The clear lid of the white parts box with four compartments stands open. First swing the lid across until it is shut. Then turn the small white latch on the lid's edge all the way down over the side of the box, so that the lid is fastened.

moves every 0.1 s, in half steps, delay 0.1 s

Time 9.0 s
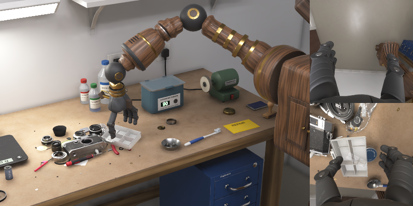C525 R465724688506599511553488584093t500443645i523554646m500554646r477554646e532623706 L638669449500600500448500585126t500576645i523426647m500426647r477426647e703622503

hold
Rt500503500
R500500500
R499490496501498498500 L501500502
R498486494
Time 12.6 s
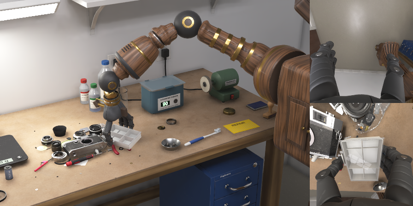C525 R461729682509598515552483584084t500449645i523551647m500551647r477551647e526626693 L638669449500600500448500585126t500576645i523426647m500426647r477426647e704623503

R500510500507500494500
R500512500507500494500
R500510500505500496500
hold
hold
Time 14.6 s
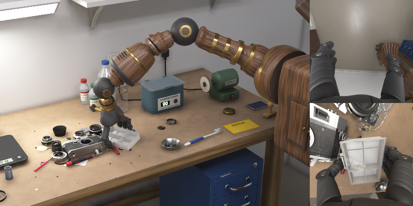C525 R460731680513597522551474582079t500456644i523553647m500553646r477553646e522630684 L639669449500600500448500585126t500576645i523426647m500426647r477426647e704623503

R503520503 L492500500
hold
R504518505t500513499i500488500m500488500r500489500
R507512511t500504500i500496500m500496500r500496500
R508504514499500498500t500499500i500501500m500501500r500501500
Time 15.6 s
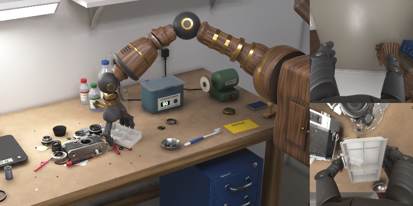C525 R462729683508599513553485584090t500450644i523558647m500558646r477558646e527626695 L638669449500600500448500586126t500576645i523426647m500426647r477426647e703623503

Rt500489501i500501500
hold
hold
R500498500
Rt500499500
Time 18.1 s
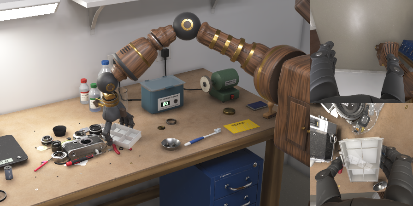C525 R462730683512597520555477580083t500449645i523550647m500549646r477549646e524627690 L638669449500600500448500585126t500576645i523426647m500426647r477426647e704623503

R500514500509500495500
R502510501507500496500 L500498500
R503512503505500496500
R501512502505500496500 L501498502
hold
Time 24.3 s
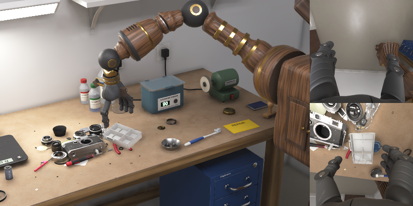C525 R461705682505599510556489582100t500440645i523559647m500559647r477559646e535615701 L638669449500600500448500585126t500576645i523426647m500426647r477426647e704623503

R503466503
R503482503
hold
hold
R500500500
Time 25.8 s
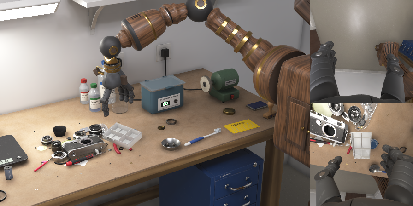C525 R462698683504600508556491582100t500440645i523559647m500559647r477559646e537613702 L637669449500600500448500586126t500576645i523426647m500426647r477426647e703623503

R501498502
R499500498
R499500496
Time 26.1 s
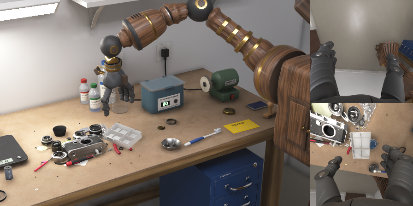C525 R462698683504600508556491582100t500440645i523559647m500559647r477559646e537613702 L638669449500600500448500585126t500576645i523426647m500426647r477426647e704623502

hold
hold
hold
hold
L498500501
hold
hold
hold
hold
hold
hold
hold
hold
R501498502 L500498500
R499500502 L496500499
hold
hold
hold
hold
hold
R499500498
hold
hold
hold
R502498501 L501498502
hold
L502500499
hold
L502500499
hold
hold
hold
hold
L498500501
hold
hold
R502498501 L502498501
R500500500 L498500499
R498502501
R499500502 L498498501
hold
hold
L502500499
hold
R499500498 L502500499
hold
hold
hold
R502498501
hold
hold
hold
hold
L502498501
hold
hold
hold
L498500501
hold
hold
hold
hold
R502498501 L502498501
R501500502 L498498501
L496500499
R499500502
R501498502
hold
L501500502
hold
R499500498 L502498499
R502500499 L502498501
R502498501 L504498501
hold
hold
R499500496 L500500500
hold
R500498500
hold
hold
R501500502
hold
hold
hold
hold
L502500499
hold
R502498501 L501498502
R499500502 L496500499
L494500500
hold
hold
hold
hold
hold
hold
hold
R502498499 L506498500
hold
R501500498 L502500499
R499500496
hold
L502498501
hold
hold
R500500500
R501500502 L498500501
L498500501
hold
hold
hold
R502498501
R501500502 L498500501
L498500501
hold
hold
hold
hold
R500500500
hold
R502498499 L504498501
done
